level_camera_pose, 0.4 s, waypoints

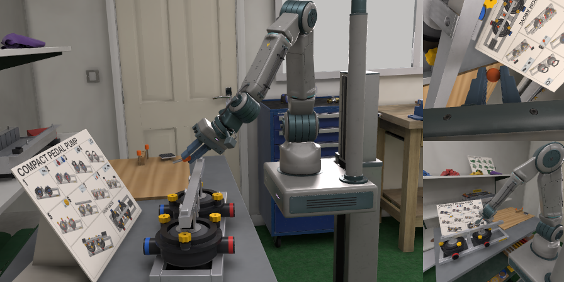R -82 333 1264, -75 65 13, -62 -63 -47, 17. Base. Camera 1399, -1 22 98, 100 4 0
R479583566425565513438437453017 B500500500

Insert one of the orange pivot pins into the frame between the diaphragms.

R496586547420559508460457419000
